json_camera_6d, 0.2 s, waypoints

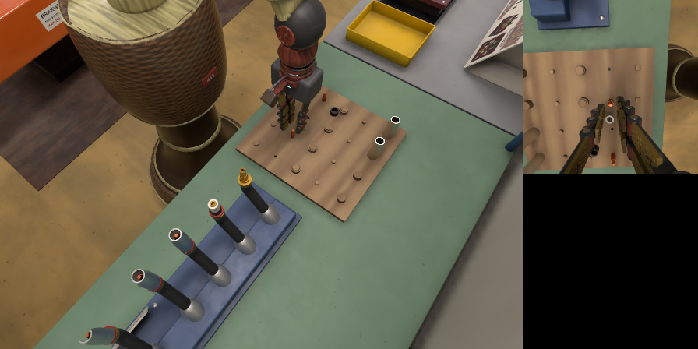R 74 -121 782, 5 44 90, -78 -54 31, 21. Camera 711, -5 -44 -90
{"arm": {"position": [0.074, -0.121, 0.782], "rotation": [-0.618, 0.718, -0.321, -0.785, -0.538, 0.307], "gripper": 0.021}}

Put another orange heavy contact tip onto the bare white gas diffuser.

{"arm": {"position": [0.074, -0.114, 0.795], "rotation": [-0.618, 0.717, -0.322, -0.785, -0.538, 0.307], "gripper": 0.021}}
